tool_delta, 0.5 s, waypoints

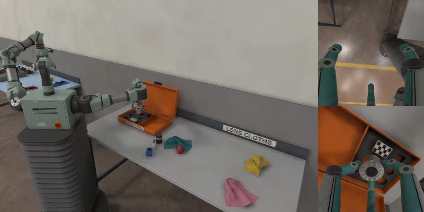R -169 824 1662, 0 100 0, -80 0 60, 51, tips 0 -33 146, 30 18 146, -28 17 146. L -932 472 1712, 0 100 0, 100 0 -1, 142, tips 0 82 147, 71 -41 147, -71 -41 147. Base. Camera 966, 0 43 90, 100 -1 0

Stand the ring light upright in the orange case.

R400627533500500500485t500517494i476487490m521489491 L499500499500500500500 B500500500
